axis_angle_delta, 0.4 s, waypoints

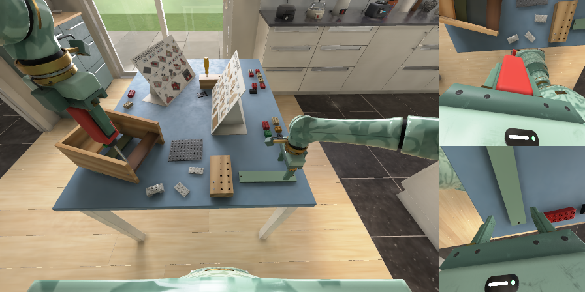R 476 -252 86, -1 -1 -100, 100 0 -1, 76. L 402 273 377, 1 -2 -100, -26 -96 2, 42. Base. Head 0 50. Camera 128 0 635, 64 0 -77, 0 -100 0

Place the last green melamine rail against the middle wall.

right position: 0.5 0.0 -7.2; rotation: 0.14 -0.68 0.72 1.5
left position: 0.0 0.0 0.1; gripper: 3.2
base: 0.0 0.0 0.0
